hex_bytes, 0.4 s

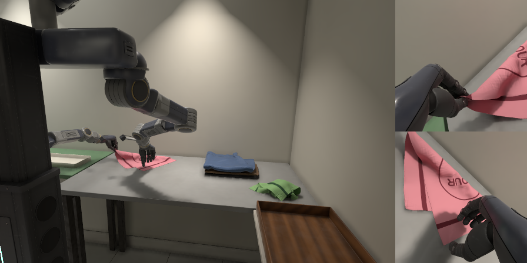R -291 434 1185, -1 100 5, 1 -5 100, 42, tips 15 18 124, 21 76 125, 4 75 125, -13 76 122, -28 78 109. L -513 408 1340, 22 89 40, -42 45 -78, 0, tips 14 -42 124, 22 -49 125, 6 -48 126, -13 -47 122, -28 -49 109. Base. Camera 1259, 0 21 98, 100 -2 0

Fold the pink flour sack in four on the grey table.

85B7BC82E8207F48058FF800800800800800800800800800800800800800800800800800800800800800FF1800800800800800800800800800800800800800800800800800800
